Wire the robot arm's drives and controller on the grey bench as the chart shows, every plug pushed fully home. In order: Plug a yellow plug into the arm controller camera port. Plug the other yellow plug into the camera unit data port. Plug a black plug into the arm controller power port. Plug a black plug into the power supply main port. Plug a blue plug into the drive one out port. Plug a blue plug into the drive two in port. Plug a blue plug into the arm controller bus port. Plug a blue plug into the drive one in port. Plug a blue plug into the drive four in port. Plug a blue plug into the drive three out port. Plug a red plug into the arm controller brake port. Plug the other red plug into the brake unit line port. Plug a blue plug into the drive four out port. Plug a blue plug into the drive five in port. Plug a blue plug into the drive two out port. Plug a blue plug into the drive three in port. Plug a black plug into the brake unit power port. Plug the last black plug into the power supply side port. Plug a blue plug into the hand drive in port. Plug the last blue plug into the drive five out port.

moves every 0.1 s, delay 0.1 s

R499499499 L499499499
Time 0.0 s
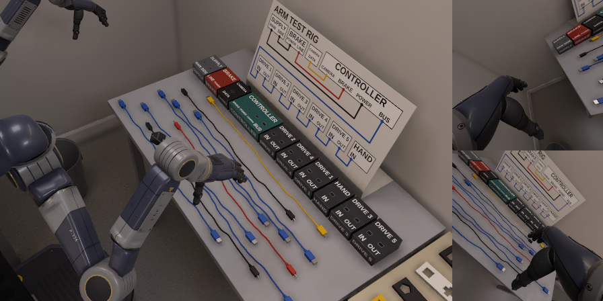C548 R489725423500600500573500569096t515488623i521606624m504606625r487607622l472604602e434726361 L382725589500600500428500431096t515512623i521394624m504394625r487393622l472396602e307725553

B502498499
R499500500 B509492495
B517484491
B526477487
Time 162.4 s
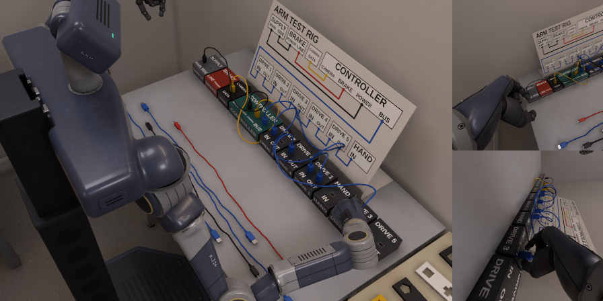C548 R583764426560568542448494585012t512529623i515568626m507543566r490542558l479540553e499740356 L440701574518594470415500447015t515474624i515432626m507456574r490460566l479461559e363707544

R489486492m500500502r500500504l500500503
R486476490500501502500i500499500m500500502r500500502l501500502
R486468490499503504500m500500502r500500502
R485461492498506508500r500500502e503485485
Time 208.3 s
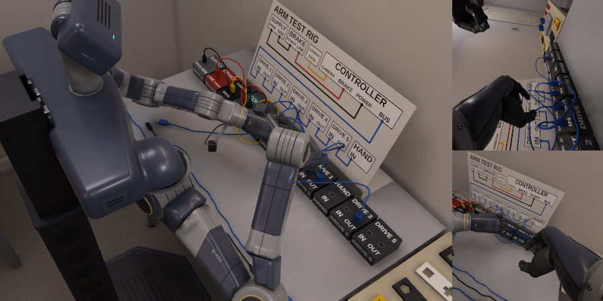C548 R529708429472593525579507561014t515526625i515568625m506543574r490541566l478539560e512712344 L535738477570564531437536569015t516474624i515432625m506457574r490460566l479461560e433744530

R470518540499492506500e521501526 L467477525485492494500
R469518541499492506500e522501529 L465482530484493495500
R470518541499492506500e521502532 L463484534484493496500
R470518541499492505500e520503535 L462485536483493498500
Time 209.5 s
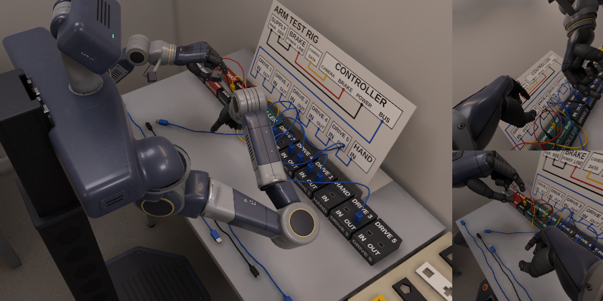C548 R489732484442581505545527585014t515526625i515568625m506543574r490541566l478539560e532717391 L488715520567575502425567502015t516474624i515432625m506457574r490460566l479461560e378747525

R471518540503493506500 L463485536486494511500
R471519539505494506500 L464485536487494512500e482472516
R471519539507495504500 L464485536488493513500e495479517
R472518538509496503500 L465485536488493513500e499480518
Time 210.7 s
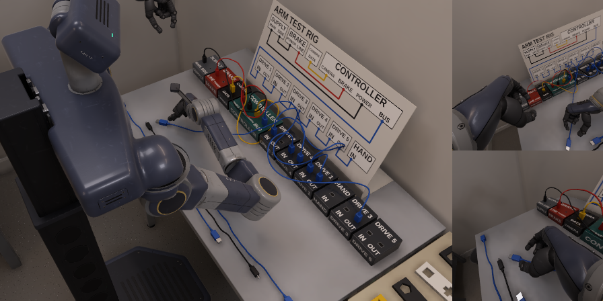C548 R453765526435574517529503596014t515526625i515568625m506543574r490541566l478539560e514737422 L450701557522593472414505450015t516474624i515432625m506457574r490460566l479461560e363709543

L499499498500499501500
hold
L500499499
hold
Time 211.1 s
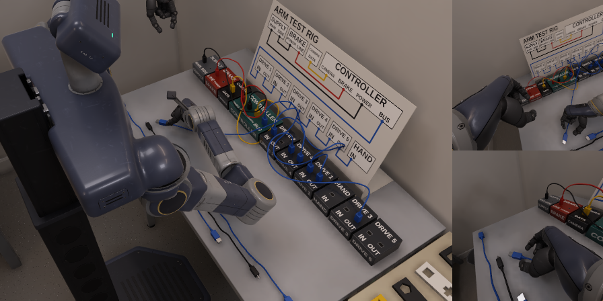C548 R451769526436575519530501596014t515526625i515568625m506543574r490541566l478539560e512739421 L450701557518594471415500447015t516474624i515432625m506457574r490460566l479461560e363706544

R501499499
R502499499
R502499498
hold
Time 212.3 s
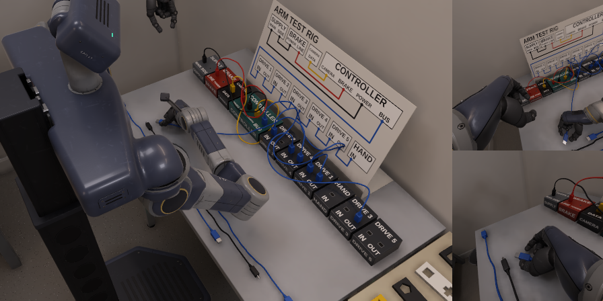C548 R445774530435574518528501596009t515530625i515565625m506544574r490541566l478539560e508741425 L450701557518594471415500447015t516474624i515432625m506457574r490460566l479461560e363706544

Rt500505500i500495500
R500500499t500503500i500499500
Rt501511496i502489496m500500499r500500499l501500499
Rt502521491i504479491m500500497r500500497l501500497
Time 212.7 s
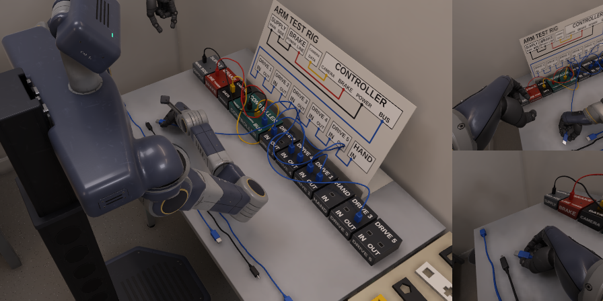C548 R445776530435574518528501596004t515534625i515562626m506544574r490541566l478539560e507742425 L450701557518594471415500447015t516474624i515432625m506457574r490460566l479461560e363706544

Rt503529486i505472486
Rt503528487i505473487m500500497r500500497l501500497
Ri504473487m500500497r500500497
Rm500500497l500500498
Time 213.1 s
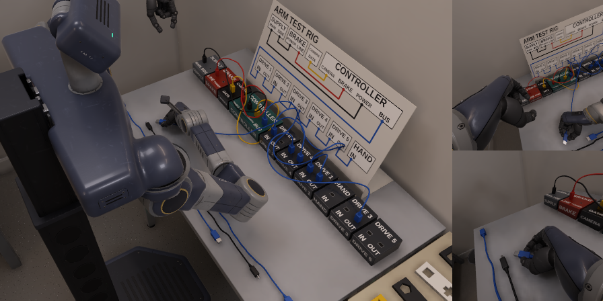C548 R445776530435574518528501596001t515535624i516560625m506544570r490540562l479539556e507742425 L450701557518594471415500447015t516474624i515432625m506457574r490460566l479461560e363706544

Rm500500497r500500497l500500498
hold
Rm500500497r500501497l500501498
hold
R499499499m500500497r500501498l500501498
hold
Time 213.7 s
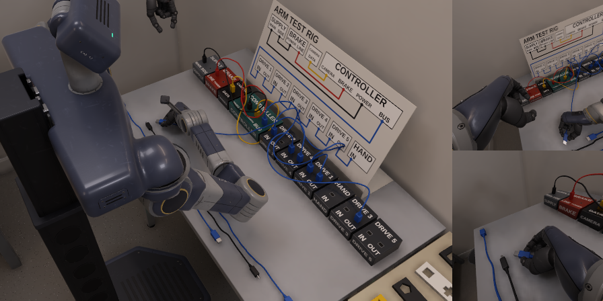C548 R445776530435574518528501596001t515535624i517560625m507544565r490541558l479540553e507742425 L450701557518594471415500447015t516474624i515432625m506457574r490460566l479461560e363706544

hold
Rt504527488m500501499r499501499l500501499
hold
R500492498
R500480497e507492504
R502467495500500498500e512486505
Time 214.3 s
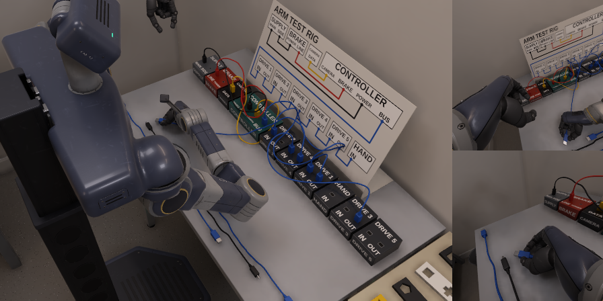C548 R445773530435574518528501596002t515535624i517560625m507545563r490542556l478542551e508742425 L450701557518594471415500447015t516474624i515432625m506457574r490460566l479461560e363706544

R505457490501498495500
R506450487501497493500
R507448485501496491500e518473508
R509451484502496490500e519469507
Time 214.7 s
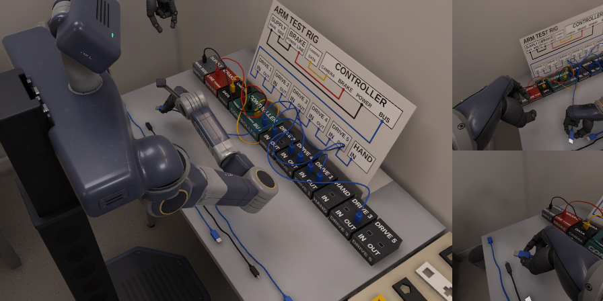C548 R447754526441579518526498597002t515535624i517560625m507545563r490542556l478542551e514735427 L450701557518594471415500447015t516474624i515432625m506457574r490460566l479461560e363706544

R512456482502496490500e519470502
R517462479502495490500
R521468477502495490500
R526476474502496489500
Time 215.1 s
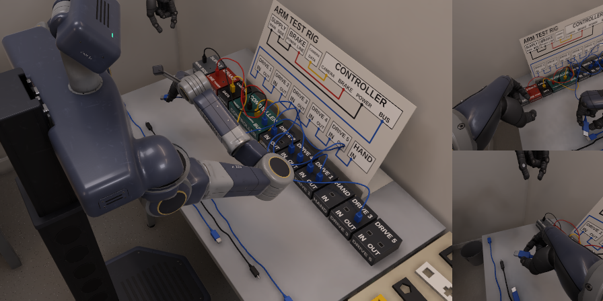C548 R455736517453587517519491598002t515535624i517560625m507545563r490542556l478542551e522722427 L450701557518594471415500447015t516474624i515432625m506457574r490460566l479461560e363706544

R530483471502496489500e518484473
R534489469501496490500e517488465
R538495468501496490500e514494459
R540498467502495490500e510498454
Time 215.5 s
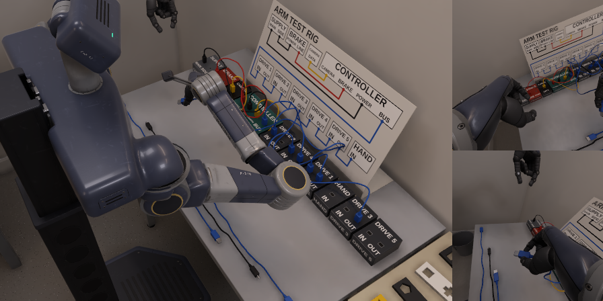C548 R469729505467593517511486598002t515535624i517560625m507545563r490542556l478542551e530715415 L450701557518594471415500447015t516474624i515432625m506457574r490460566l479461560e363706544

R540499466502495490500t505527488r500501499e506499451
R540498466502496489500e502499451
R540499465501496489500e498500451
R540499465501496490500e494502451
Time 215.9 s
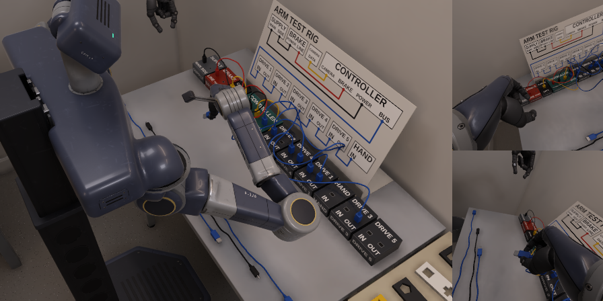C548 R488729490481596519502481598002t516535624i517560625m507545563r490543556l478542551e532715393 L450701557518594471415500447015t516474624i515432625m506457574r490460566l479461560e363706544

R541499466502496490500e489503453
R541499466502496490500e485505456
R540499466501496489500e484504460
R540500466501496489500e482505464
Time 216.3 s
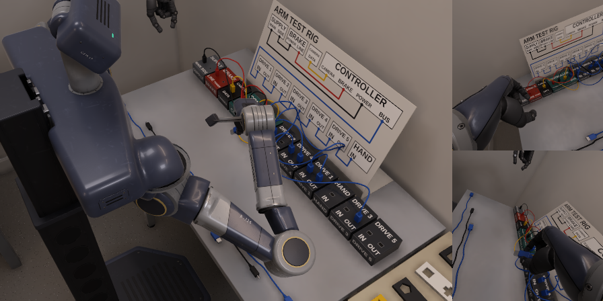C548 R507729475495598521493479597002t516535624i517560625m507545563r490543556l478542551e527717372 L450701557518594471415500447015t516474624i515432625m506457574r490460566l479461560e363706544

R540500466502496490500e479507467
R541499466502496490500e479508472
R541499466501496489500e481506477
R540500466501496489500e483505481
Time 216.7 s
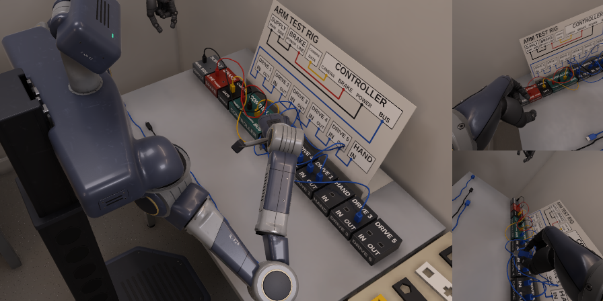C548 R526729460509597524484478596002t516535624i517560625m507545563r490543556l478542551e518720357 L450701557518594471415500447015t516474624i515432625m506457574r490460566l479461560e363706544

R540500466502496489500e484504485
R541499466502496489500e486505488
R541500466501496489500e489504491
R541500466501496490500e491502492
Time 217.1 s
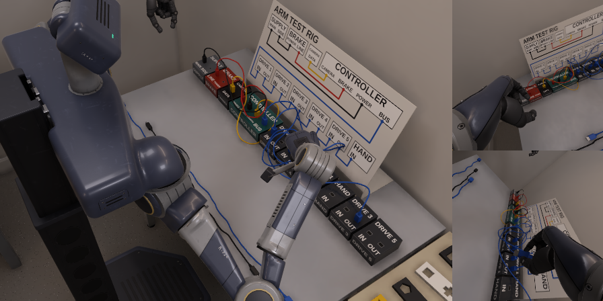C548 R545728445524593528474478594002t516535624i517560625m507545563r490543556l478542551e510723349 L450701557518594471415500447015t516474624i515432625m506457574r490460566l479461560e363706544

R540499466502496490500e494501495
R540499466502496489500e496501497
R540500466501496489500e499499499
R539502468501496489500e501498500
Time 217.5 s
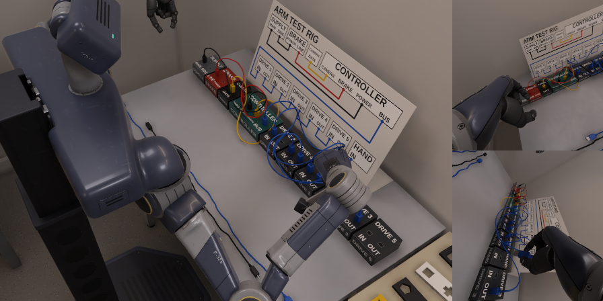C548 R564728430536587532465480592002t516535624i517560625m507545563r490543556l478542551e507724347 L450701557518594471415500447015t516474624i515432625m506457574r490460566l479461560e363706544

R536506471502496489500e502500501
R532510474502496489500e501503503
R528515477501496489500e500505504
R523522482501496489500e498509505
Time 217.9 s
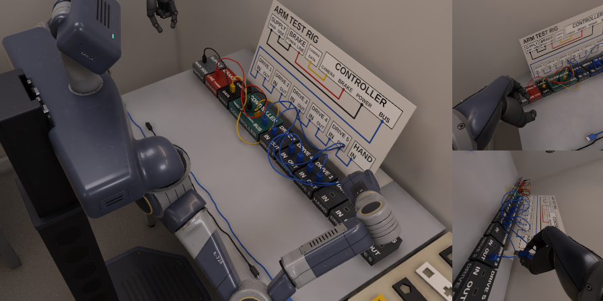C548 R580732418547580538456484589002t516535624i517560625m507545563r490543556l478542551e507724347 L450701557518594471415500447015t516474624i515432625m506457574r490460566l479461560e363706544

R517530488502497489500e495515506
R511537494502497490500e491520508
R505544498501497491500e489523510
R504542502501497493500e491519510
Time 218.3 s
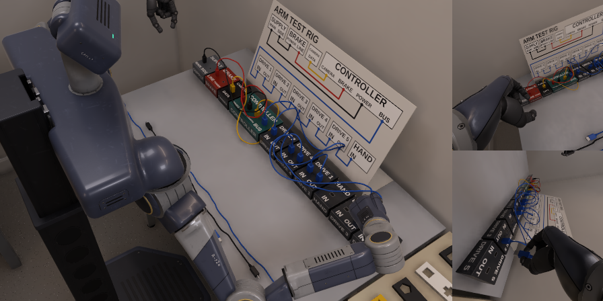C548 R587746414557570543449489586002t516535624i517560625m507545563r490543556l478542551e505730350 L450701557518594471415500447015t516474624i515432625m506457574r490460566l479461560e363706544

R506532504
R505519504500500499500
R502507501
hold
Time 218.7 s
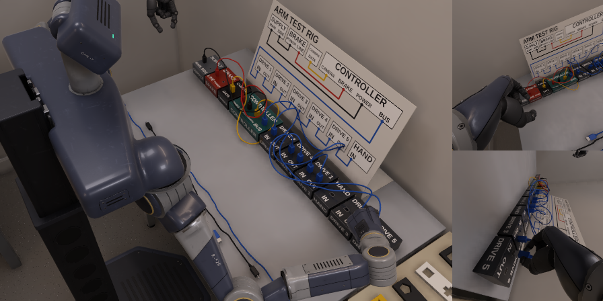C548 R590759415559567544447490585002t516535624i517560625m507545563r490543556l478542551e503736354 L450701557518594471415500447015t516474624i515432625m506457574r490460566l479461560e363706544

hold
hold
hold
R500501501
R500502501
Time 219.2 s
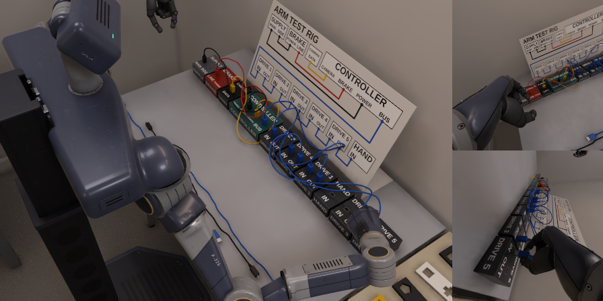C548 R590759415559567544448491585002t516535624i517560625m507545563r490543556l478542551e503736354 L450701557518594471415500447015t516474624i515432625m506457574r490460566l479461560e363706544

R500502501
R500503500
R500504499
R500504499
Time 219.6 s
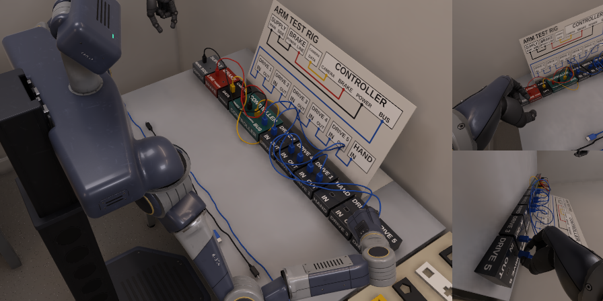C548 R590760415559567544448491585002t516535624i517560625m507545563r490543556l478542551e504737355 L450701557518594471415500447015t516474624i515432625m506457574r490460566l479461560e363706544

R499504499
hold
R500502499
hold
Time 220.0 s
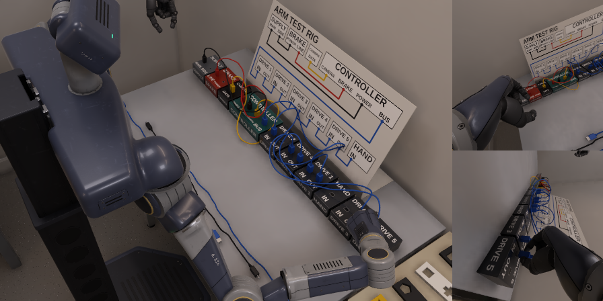C548 R590761415560567544448491585002t516535624i516560625m507545563r490543556l478542551e503737355 L450701557518594471415500447015t516474624i515432625m506457574r490460566l479461560e363706544

Rt506531485i506469484
Rt506534483i506466481
R500503499501500500500t506535482i507465481
R501505499502500501500
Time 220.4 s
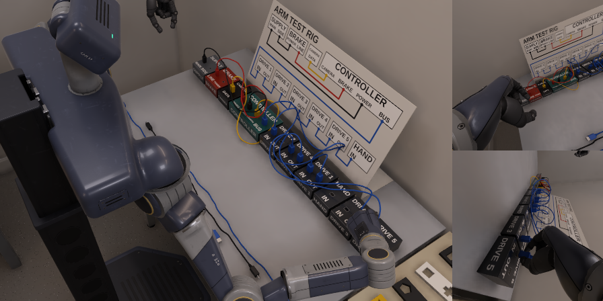C548 R590761415559567544448491585002t516535624i516560625m507545563r490543556l478542551e503737355 L450701557518594471415500447015t516474624i515432625m506457574r490460566l479461560e363706544

R501508498503500502500
R501509498504500502500
R502512498504500502500
R503515498503500502500
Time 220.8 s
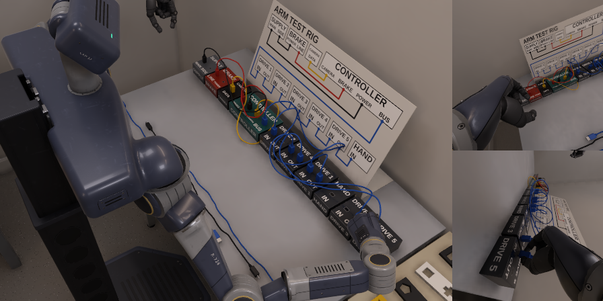C548 R590762415558565548448485584001t515536623i516560625m507545563r490543556l478542551e504738356 L450701557518594471415500447015t516474624i515432625m506457574r490460566l479461560e363706544

R503517497502500502500t506535482
R503516498501500502500
hold
hold
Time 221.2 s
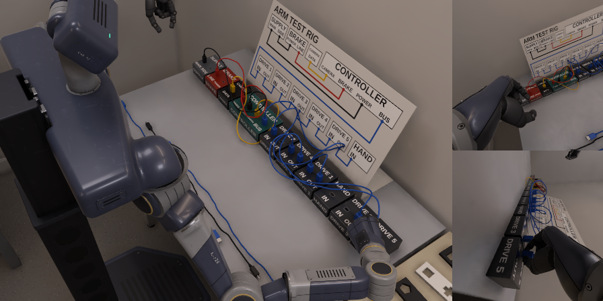C548 R590765415557564551447480583000t511539622i515562626m507545563r490543556l478542551e504739358 L450701557519594471415500447015t516474624i515432625m506457574r490460566l479461560e363706544

Rt509530484i508461479
R502505499498500500500t507523489i506469486
R500502501493500497500t502508497i501489497
R498499503488501494500t500499500i500501500e494498492
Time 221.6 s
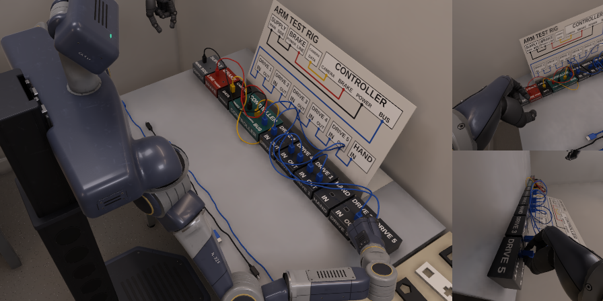C548 R590765415557564551447481583000t511540622i515563626m507545563r490543556l478542551e504739358 L450701557519594471415500447015t516474624i515432625m506457574r490460566l479461560e363706545

R497499503491501495500t500499500i500502500
Rt500498500i500504500
Rt500498500i500504500
Rt502491501m500498503r500498504l500498504
